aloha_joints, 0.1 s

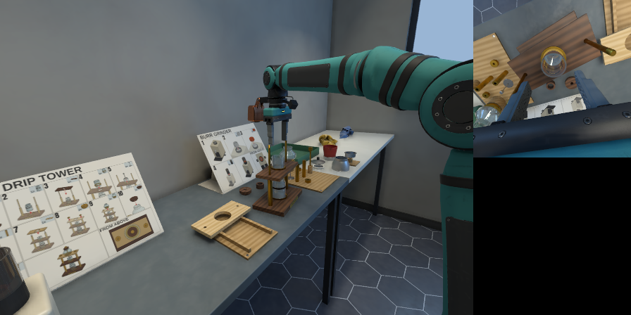R joints 35 5 81 0 93 -19, 588 -367 262, 0 0 -100, 28 96 0, 67. Camera 263 397 443, 54 -79 -29, -83 -55 -6
[0.609, 0.085, 1.422, 0.000, 1.631, -0.324, 0.61]

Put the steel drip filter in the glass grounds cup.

[0.644, 0.165, 1.267, 0.000, 1.708, -0.395, 0.37]
